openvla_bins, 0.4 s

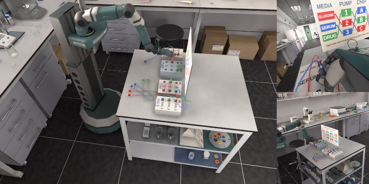R 308 -339 1698, 66 -6 75, 68 48 -55, 2, tips 20 34 107, 18 56 109, 7 45 62. Base. Camera 1173, -5 -65 -76

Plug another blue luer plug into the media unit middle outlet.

128 131 132 128 128 128 1 128 128 128 128 128 128 128 128 128 128 128 128
